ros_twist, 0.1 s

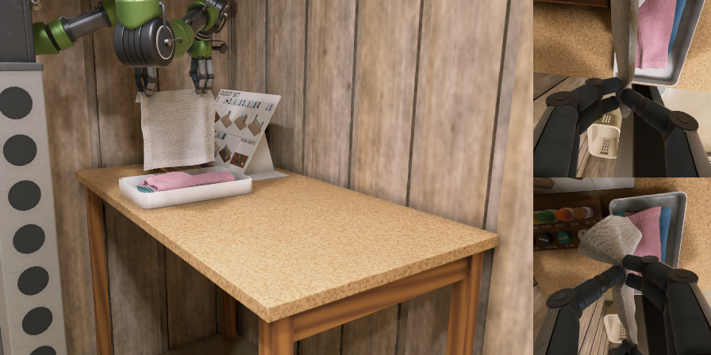R 432 42 1091, 3 6 -100, -15 -99 -7, 0, tips 0 -7 142, 12 9 145, -12 9 145. L 275 67 1086, 3 9 -100, -15 -98 -10, 0, tips 0 7 141, 12 -9 145, -12 -9 144. Base. Camera -425 -1172 1167, 66 72 -22, 74 -68 1

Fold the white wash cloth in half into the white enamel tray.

right_twist: {linear: {x: 0.008, y: 0.073, z: -0.017}, angular: {x: 0.17, y: 0.00, z: 0.01}}
right_gripper: {position: 0.000}
right_thumb: {thumb_x: 0.000, thumb_y: 0.000, thumb_z: 0.000}
right_index: {index_x: 0.000, index_y: 0.000, index_z: 0.000}
right_middle: {middle_x: 0.000, middle_y: 0.000, middle_z: 0.000}
left_twist: {linear: {x: 0.013, y: 0.063, z: -0.023}, angular: {x: 0.14, y: -0.03, z: 0.00}}
left_gripper: {position: 0.000}
left_thumb: {thumb_x: 0.000, thumb_y: 0.000, thumb_z: 0.000}
left_index: {index_x: 0.000, index_y: 0.000, index_z: 0.000}
left_middle: {middle_x: 0.000, middle_y: 0.000, middle_z: 0.000}
cmd_vel: {linear: {x: 0.000, y: 0.000}, angular: {z: 0.00}}
